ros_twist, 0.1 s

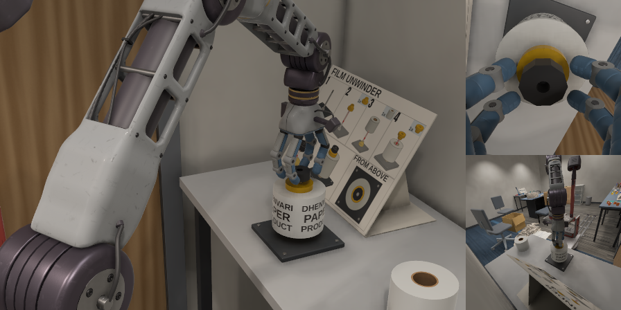R 818 354 163, 0 0 -100, -95 -32 0, 48, tips 18 -32 147, 18 32 147, -18 31 147, -18 -32 147. Base. Camera 251 -612 691, 36 84 -41, 92 -40 0

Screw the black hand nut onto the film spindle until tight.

twist: {linear: {x: 0.000, y: 0.000, z: 0.000}, angular: {x: 0.00, y: 0.00, z: -0.31}}
gripper: {position: 0.043}
thumb: {thumb_x: 0.000, thumb_y: 0.030, thumb_z: -0.001}
index: {index_x: 0.000, index_y: -0.040, index_z: -0.002}
middle: {middle_x: 0.000, middle_y: -0.043, middle_z: -0.004}
ring: {ring_x: 0.000, ring_y: 0.040, ring_z: 0.008}
cmd_vel: {linear: {x: 0.000, y: 0.000}, angular: {z: 0.00}}
